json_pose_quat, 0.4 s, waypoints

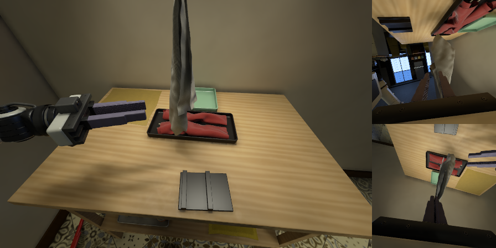R 461 42 455, 68 -15 -72, 1 98 -19, 2. L 419 146 226, 31 -95 -2, 95 31 0, 30. Base. Head 6 43. Camera 152 8 439, 73 7 -68, 10 -100 0
{"right": {"position": [0.461, 0.042, 0.455], "rotation": [0.363, -0.030, 0.927, -0.091], "gripper": 0.002}, "left": {"position": [0.419, 0.146, 0.226], "rotation": [0.567, 0.418, 0.580, -0.410], "gripper": 0.030}, "base": [0.000, 0.000, 0.000], "head": [0.099, 0.751]}

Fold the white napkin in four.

{"right": {"gripper": 0.000}}
